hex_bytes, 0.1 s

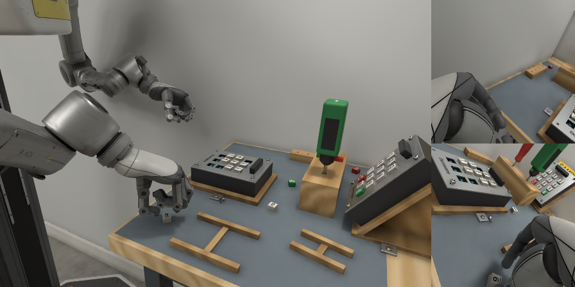R -93 328 473, 8 100 1, 99 -8 13, 12, tips 16 31 123, 18 71 124, 7 47 79, -11 43 71. L -95 250 818, 32 69 -65, -85 -9 -52, 3, tips 17 -36 122, 18 -65 124, 7 -47 81, -11 -44 71. Base. Camera 1230, 0 36 93, 100 -1 0

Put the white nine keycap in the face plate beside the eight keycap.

7CF7F7789800800800E2F800800800800800800800800800800800800800800800800800800F72800800800800800800800800800800800800800800800
